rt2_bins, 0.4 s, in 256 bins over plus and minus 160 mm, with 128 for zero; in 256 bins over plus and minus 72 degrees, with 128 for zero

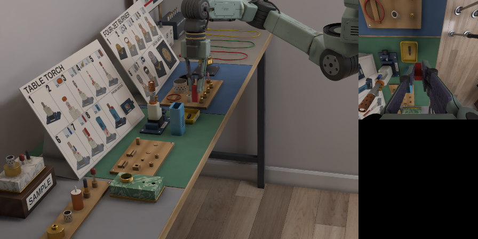R 654 209 125, -2 17 -98, -100 -8 0, 17. Base. Camera 14 1856 877, 35 -82 -44, -93 -37 -6

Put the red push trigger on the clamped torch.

0 189 146 148 128 128 128 255 128 128 128
